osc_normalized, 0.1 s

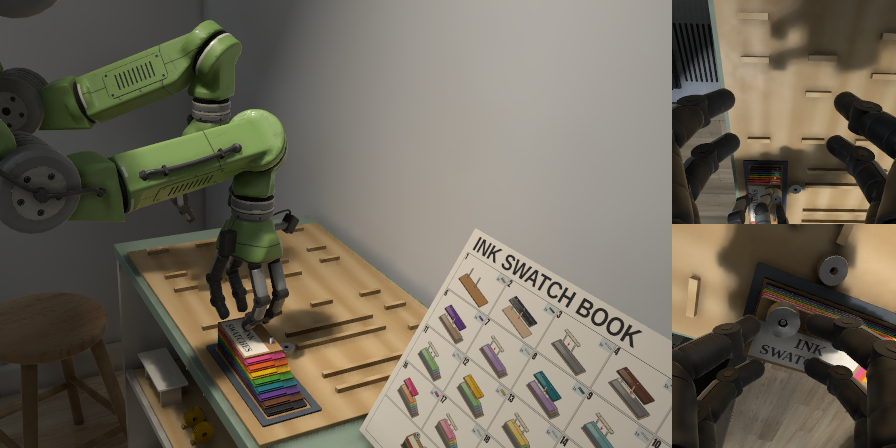R 369 -144 818, -7 -2 -100, 37 -93 0, 30, tips 18 -23 147, 18 23 146, -18 23 146, -18 -23 146. L 396 64 903, 0 0 -100, 100 0 0, 69, tips 18 42 147, 18 -42 147, -18 -42 147, -18 42 147. Base. Camera -11 -1059 1368, 46 80 -38, 88 -48 5

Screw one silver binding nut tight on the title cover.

[-0.001, -0.004, -0.006, 0.000, 0.000, 0.000, 0.52, 0.000, 0.000, 0.000, 0.000, 0.000, 0.000, 0.000, 0.000, 0.000, 0.000, 0.000, 0.000, 0.000, 0.000, 0.000, 0.000, 0.000, 0.000, -0.10, 0.000, 0.000, 0.000, 0.000, 0.000, 0.000, 0.000, 0.000, 0.000, 0.000, 0.000, 0.000, 0.000, 0.000, 0.000]
